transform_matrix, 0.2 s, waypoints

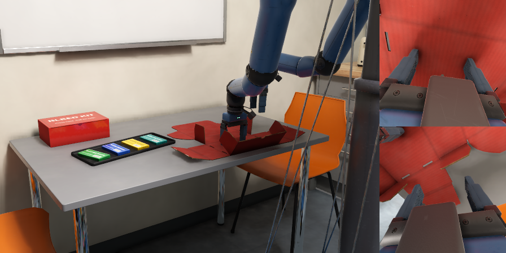R 545 -157 854, -1 2 -100, 94 -33 -1, 82. L 496 21 745, 5 0 -100, -3 -100 0, 90. Base. Camera -744 1088 1265, 80 -54 -27, -56 -83 0
right matrix: 0.334 0.942 -0.007 0.545 0.942 -0.334 0.023 -0.157 0.019 -0.015 -1.000 0.854; gripper: 0.082
left matrix: 0.998 -0.028 0.049 0.496 -0.028 -1.000 -0.001 0.021 0.049 0.000 -0.999 0.745; gripper: 0.090
base: 0.000 0.000 0.000

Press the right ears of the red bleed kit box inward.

right matrix: 0.174 0.985 -0.010 0.568 0.985 -0.174 0.009 -0.163 0.007 -0.011 -1.000 0.848; gripper: 0.092
left matrix: 0.998 -0.027 0.054 0.496 -0.027 -1.000 0.000 0.022 0.054 -0.002 -0.999 0.735
base: 0.000 -0.001 0.000
